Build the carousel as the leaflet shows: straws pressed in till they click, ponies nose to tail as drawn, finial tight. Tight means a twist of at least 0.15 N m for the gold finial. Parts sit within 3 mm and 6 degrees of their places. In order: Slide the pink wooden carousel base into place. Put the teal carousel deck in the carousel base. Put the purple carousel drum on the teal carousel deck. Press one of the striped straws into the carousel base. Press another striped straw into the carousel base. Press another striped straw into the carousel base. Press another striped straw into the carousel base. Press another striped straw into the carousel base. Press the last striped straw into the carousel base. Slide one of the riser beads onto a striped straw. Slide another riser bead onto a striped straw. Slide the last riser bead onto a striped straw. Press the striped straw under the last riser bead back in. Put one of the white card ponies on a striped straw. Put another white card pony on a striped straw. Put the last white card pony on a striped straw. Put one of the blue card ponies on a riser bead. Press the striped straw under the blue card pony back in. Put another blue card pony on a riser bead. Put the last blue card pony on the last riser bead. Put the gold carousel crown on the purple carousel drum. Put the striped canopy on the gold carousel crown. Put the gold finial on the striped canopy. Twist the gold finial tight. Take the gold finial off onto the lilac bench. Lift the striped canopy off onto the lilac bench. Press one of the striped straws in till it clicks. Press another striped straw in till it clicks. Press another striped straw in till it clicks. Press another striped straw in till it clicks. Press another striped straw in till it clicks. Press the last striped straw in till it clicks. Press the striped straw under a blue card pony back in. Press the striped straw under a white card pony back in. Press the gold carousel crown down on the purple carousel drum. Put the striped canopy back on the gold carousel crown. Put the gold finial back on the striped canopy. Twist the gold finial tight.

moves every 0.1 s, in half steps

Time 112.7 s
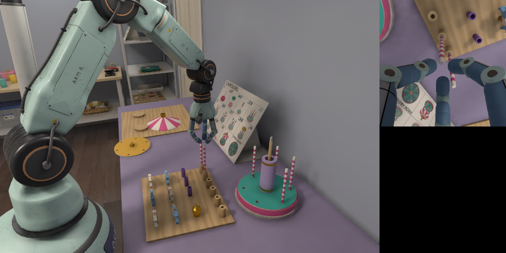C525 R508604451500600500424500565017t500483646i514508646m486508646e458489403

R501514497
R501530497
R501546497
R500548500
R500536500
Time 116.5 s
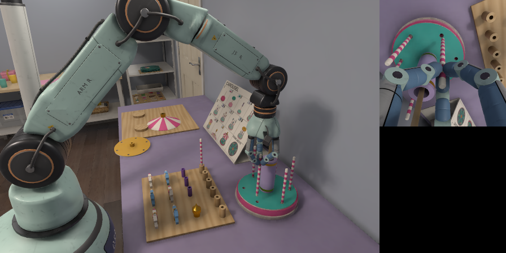C525 R549603408499600500422500562002t500491645i507504645m492504645e477498386

R499502498499500498500
hold
hold
R501510502
R503522501
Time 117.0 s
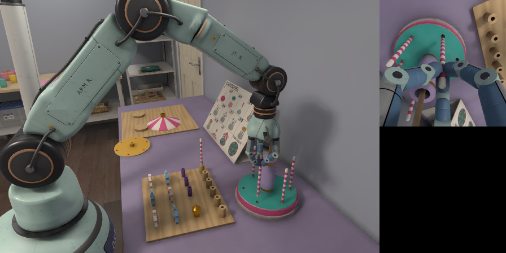C525 R549604408500600499422500562002t500491645i507504645m492504645e477498387

R502526499
R499524498
R500518500
R500514500
R500512500
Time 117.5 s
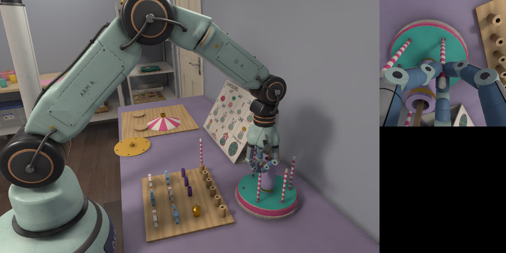C525 R549609408500600499422500562002t500491645i507504645m492504645e479500387

R500510500
R500506500
hold
hold
R500500500
R500506500
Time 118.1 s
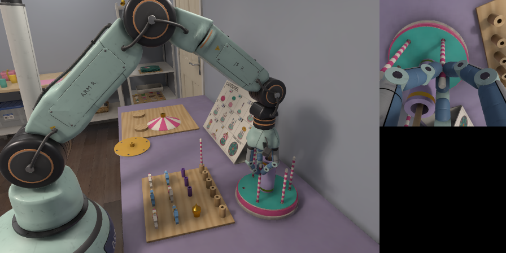C525 R549611408500600499422500562002t500491645i507504645m492504645e480501387

R498512501
R498514501
R500514500
R500514500
R500514500
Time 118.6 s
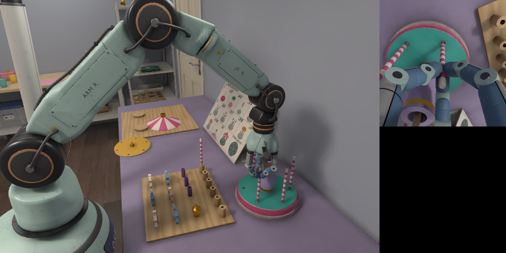C525 R549615408500600499422500562002t500491645i507504645m492504645e481502388

R500514500
R500516500
R500516500500500500500
R500516500
R499516498
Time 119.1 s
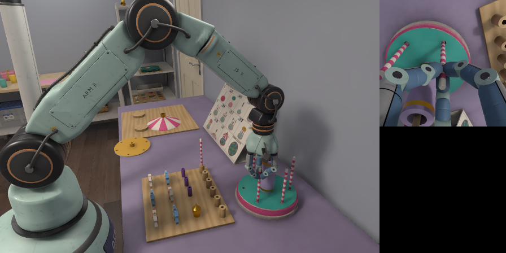C525 R549615408501600500422501562001t500491645i507504645m493504645e481502388

hold
hold
R503502501500500500500t500508496i489493493m511493493
Rt500499500i499500500m501500500
Rt500498500i502501500m498501500
Rt500496500i503502500m496502500
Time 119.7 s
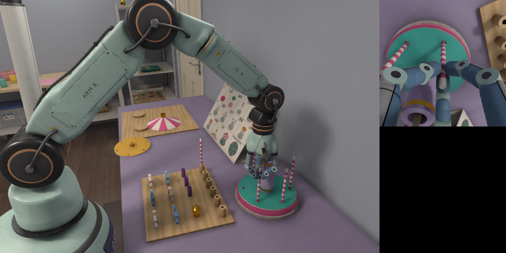C525 R549615408501600500422501562006t500489645i509506646m491506646e481502388

hold
hold
hold
hold
R499496498t500499500i501501500m499501500
R497490499t500498501i502501501m498501501
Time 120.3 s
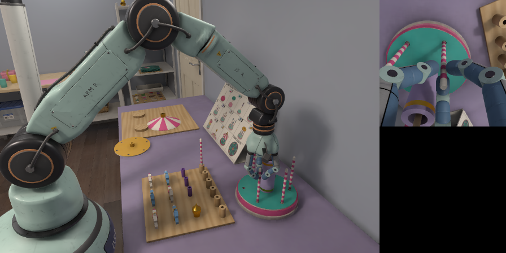C525 R550615408501600500422501562012t500486645i511507646m488507645e481502388

R497472499t500497501i503501501
R498448501m498501501
R495442504
R487458512i501501500
R474474532
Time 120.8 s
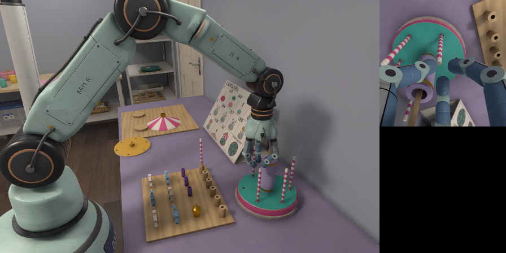C525 R547604410501600500422501562017t500483646i514508646m486508646e476497387

R456486557501498502500
R439494579m499500500
R426500595500498500500
R420504602500496500500
R419506604
